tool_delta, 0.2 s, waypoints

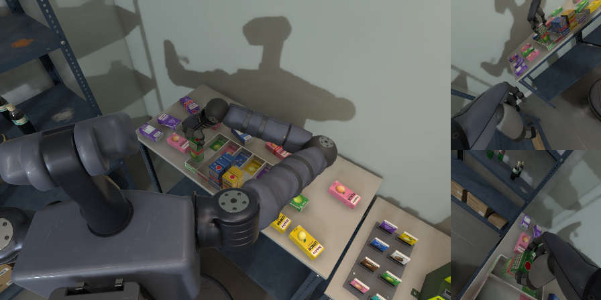R -116 735 660, 0 100 0, -77 0 64, 27, tips 15 18 124, 15 76 125, 6 45 64, -10 42 57, -22 41 52. L -571 697 529, 0 100 0, -69 0 -73, 37, tips 15 -11 124, 15 -83 125, 6 -43 74, -10 -40 66, -22 -39 59. Camera 877, -1 77 64, 100 1 0

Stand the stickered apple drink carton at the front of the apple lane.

R506499516500500500485t500507499i501494499m500500500r500500500l501499501 L501500499500500500501t499500500i500500500m500499500r500499500l500500499
